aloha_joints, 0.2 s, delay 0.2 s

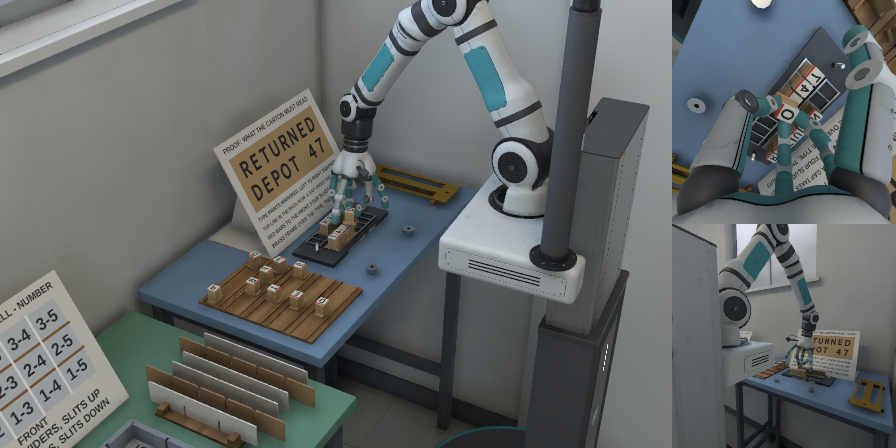R joints 12 26 120 17 39 -11, 493 -47 100, -3 20 -98, 96 -25 -8, 20, tips 0 -18 147, 91 -29 144, 12 16 148, -9 13 146, -91 -29 144. Torso joints 754. Base. Camera -392 1678 1220, 41 -76 -51, -88 -47 -1
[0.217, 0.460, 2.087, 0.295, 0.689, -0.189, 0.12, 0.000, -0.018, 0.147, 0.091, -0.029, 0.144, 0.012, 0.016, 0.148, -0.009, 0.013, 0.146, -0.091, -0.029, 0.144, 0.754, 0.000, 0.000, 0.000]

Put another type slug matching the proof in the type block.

[0.293, 0.502, 2.049, 0.306, 0.665, -0.099, 0.03, 0.000, -0.012, 0.144, 0.090, -0.029, 0.145, 0.007, 0.006, 0.143, -0.009, 0.014, 0.146, -0.091, -0.030, 0.144, 0.754, 0.000, 0.000, 0.000]
